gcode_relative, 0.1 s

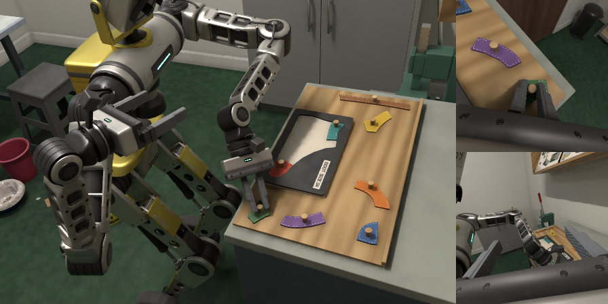R 246 -267 336, 46 89 -7, 89 -45 10, 110. L 397 -212 32, 39 -56 -73, -82 -57 0, 18. Base. Camera 631 -850 809, -31 68 -66, 94 31 -12

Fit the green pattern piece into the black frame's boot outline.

T2 G91 G1 X-0.2 Y-0.1 Z-0.4 A0.0 B0.0 C0.0 S0.3
